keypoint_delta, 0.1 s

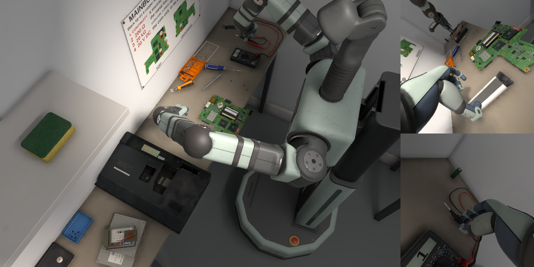R 178 1160 1145, 3 100 -1, 47 0 88, 5, tips 13 30 105, 20 48 105, 6 47 105, -8 34 49. L -111 1143 690, 1 100 -1, -39 0 -92, 39, tips 12 -4 96, 13 -75 97, 5 -37 62, -9 -34 55. Base. Camera 1971, -3 87 49, 100 4 0

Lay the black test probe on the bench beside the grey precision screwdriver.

R462463511513500500502500495t502513496i499494498m499494497r500501499 L499501500503499504499499496t501499499i500500500m500500500r500500499 B500500500
